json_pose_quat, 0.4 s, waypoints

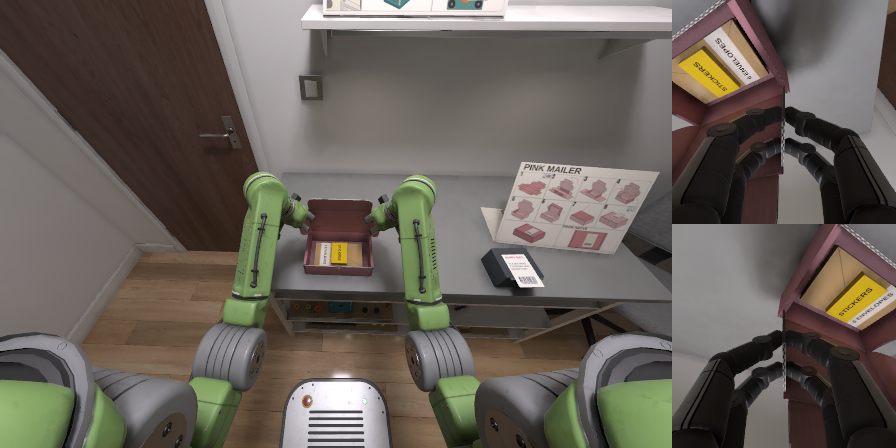R 564 -129 172, 46 14 -88, -43 90 -9, 0, tips 18 -6 146, 18 7 146, -18 6 146, -18 -6 146. L 574 105 173, 45 -17 -88, 48 87 8, 0, tips 18 5 145, 18 -7 145, -18 -7 146, -18 6 145. Base. Head 0 50. Camera 109 0 713, 64 0 -77, 0 -100 0
{"right": {"position": [0.564, -0.129, 0.172], "rotation": [0.248, -0.225, 0.942, 0.013], "gripper": 0.000, "thumb": [0.018, -0.006, 0.146], "index": [0.018, 0.007, 0.146], "middle": [-0.018, 0.006, 0.146], "ring": [-0.018, -0.006, 0.146]}, "left": {"position": [0.574, 0.105, 0.173], "rotation": [0.249, 0.251, 0.935, -0.022], "gripper": 0.000, "thumb": [0.018, 0.005, 0.145], "index": [0.018, -0.007, 0.145], "middle": [-0.018, -0.007, 0.146], "ring": [-0.018, 0.006, 0.145]}, "base": [0.000, 0.000, 0.000], "head": [-0.001, 0.872]}

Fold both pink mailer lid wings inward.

{"right": {"position": [0.547, -0.116, 0.162], "rotation": [0.325, -0.016, 0.946, -0.003], "thumb": [0.018, 0.015, 0.134], "index": [0.018, -0.023, 0.127], "middle": [-0.018, -0.024, 0.127], "ring": [-0.018, 0.022, 0.128]}, "left": {"position": [0.556, 0.093, 0.163], "rotation": [0.324, 0.040, 0.945, -0.007], "thumb": [0.018, -0.014, 0.134], "index": [0.018, 0.020, 0.129], "middle": [-0.018, 0.023, 0.128], "ring": [-0.018, -0.023, 0.127]}}
